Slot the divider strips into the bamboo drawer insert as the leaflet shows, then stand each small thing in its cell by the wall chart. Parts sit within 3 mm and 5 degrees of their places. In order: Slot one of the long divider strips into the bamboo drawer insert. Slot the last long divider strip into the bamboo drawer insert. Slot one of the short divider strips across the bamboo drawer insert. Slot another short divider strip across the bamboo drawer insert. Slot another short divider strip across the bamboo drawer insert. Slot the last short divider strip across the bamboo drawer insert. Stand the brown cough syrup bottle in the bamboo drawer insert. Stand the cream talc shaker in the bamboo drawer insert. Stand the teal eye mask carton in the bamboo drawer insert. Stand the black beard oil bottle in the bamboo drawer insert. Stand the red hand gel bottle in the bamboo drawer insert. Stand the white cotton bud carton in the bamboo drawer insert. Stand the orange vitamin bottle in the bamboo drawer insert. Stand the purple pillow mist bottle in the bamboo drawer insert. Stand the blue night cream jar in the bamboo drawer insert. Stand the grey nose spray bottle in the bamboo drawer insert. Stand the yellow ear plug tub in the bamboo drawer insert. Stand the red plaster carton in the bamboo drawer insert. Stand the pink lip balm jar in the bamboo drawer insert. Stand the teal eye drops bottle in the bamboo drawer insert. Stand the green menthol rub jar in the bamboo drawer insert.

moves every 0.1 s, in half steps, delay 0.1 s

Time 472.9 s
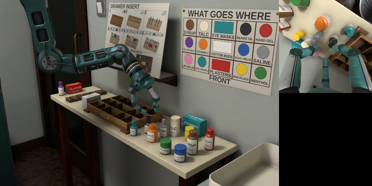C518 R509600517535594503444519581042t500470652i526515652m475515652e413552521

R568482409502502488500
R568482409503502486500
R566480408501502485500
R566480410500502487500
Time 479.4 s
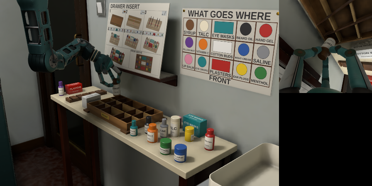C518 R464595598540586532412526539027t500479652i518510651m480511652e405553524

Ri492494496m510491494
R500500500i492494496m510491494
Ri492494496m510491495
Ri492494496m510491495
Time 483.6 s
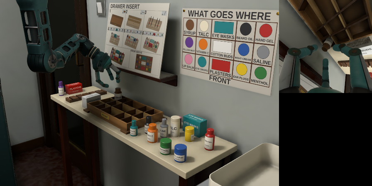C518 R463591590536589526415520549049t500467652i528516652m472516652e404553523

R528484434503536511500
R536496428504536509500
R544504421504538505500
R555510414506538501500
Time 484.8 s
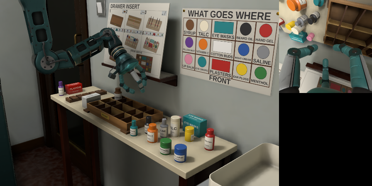C518 R498585539546588511470504595049t500467652i529517652m472516652e407553522

R583490424503536495500
R585506429503536495500
R585520434503536495500
R583536442502534496500
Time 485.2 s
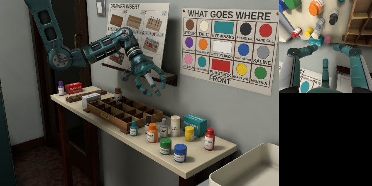C518 R515585523551586502495501600049t500467652i529517652m472516652e421551524

R578550451500532496500
R556554466500524496500
R534546482499514497500
R514528494
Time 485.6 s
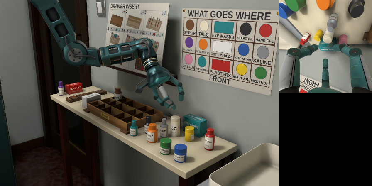C518 R529595514552585492515500599049t500467652i529517652m472516652e436546525

R504508500498502499500
hold
R499500502
hold
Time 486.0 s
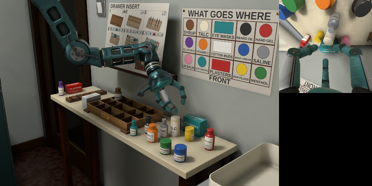C518 R530597513552585491517500599049t500467652i529517652m472516652e438545525

hold
hold
R496520498
R495542497
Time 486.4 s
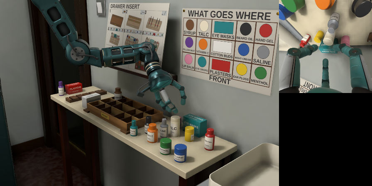C518 R530597513552585491517500599049t500467652i529517652m472516652e438545525

R495556497
R498554499
R500546500
R502532501
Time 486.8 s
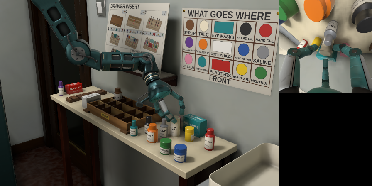C518 R529608513552585491517500599049t500467652i529517652m472516652e438545525

R500516500
hold
hold
Rt500502500i498499500m502499500
Rt500504500i496498500m504498500
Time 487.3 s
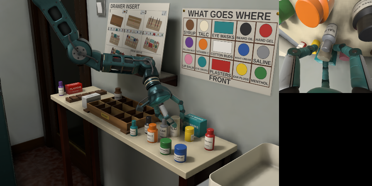C518 R529611513552585491517500599049t500467652i529516652m472516652e440544525

hold
Rt500504500i496498500m504498500
Rt500504500i496498500m504498500
Rt500504500
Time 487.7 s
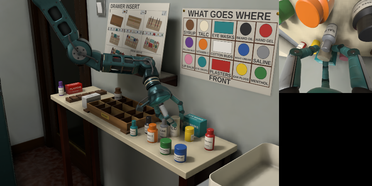C518 R530611513552585491517500599040t500471652i525514652m475514652e440545525

Rt500501499i498499499m503498499
Rt500504498i493496497m507496497
Rt500508497i489493495m511493495
Rt500509497i488493495m512493495
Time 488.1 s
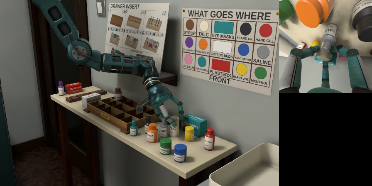C518 R529611513552585491517500599034t500474651i522513651m479512651e440545525

R500496500m510494496
R500478500501500498500
R499460502501498494500i490494496
R498452504499494486500i490494496
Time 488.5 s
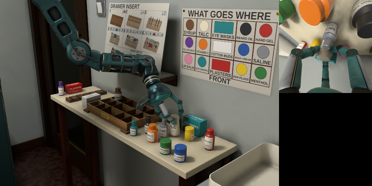C518 R529608513553584491517500599032t500475651i521512651m479512651e439545525

R494452506496490478500
R488456510494486472500
R484462514494484469500
R475468521493484471500
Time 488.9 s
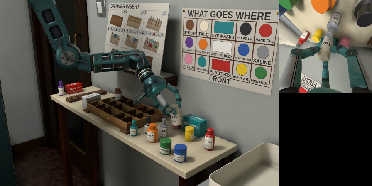C518 R528599515566575494509501600032t500475651i521512651m479512651e429549524

R467470528491482475500
R452474540488482485500
R437476551487482495500
R425482560487482507500i490493495m509494496
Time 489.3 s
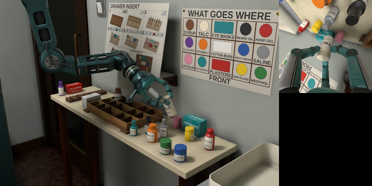C518 R520592521577564498497507600032t500475651i521512651m479512651e414552522

R420490566490480515500i490493495m509494496
R418498570491480520500i490493495m509493496
R420504571492480523500i491493495m509493496
R422512574496480525500t500509497i491493495m509493496
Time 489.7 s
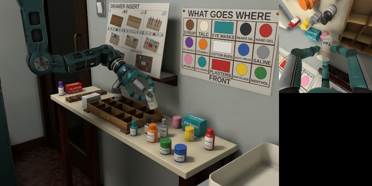C518 R503591535570572503482514597032t500475651i521512651m479512651e403553519

R427518579499478524500i491493495m509493496
R430524581501476519500i491492496m509493496
R433526584504476514500i491492496m509493496
R438526587508474511500i491492496m509493496
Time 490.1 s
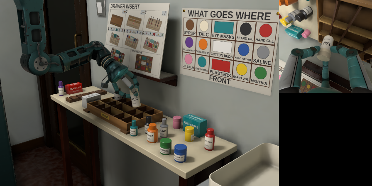C518 R488594551558581511465512593032t500475651i521512651m479512651e400553517

R443524590510472507500i491492495m509493496
R450516591512472502500i491492495m509493496
R456506592515472497500i491492495m509493496
R467496589518474491500i491492495m508493496
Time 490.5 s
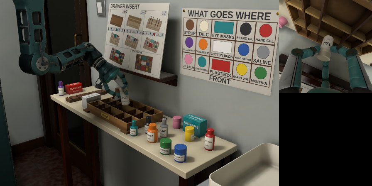C518 R476598570552581527448505585032t500475651i521512651m479512651e400553515

R475492582517478489500i491492495m508493496
R486496565515484490500i491492495m508493496
R496502546511490492500i491492495m508493496
R501504523i491492495m508493496
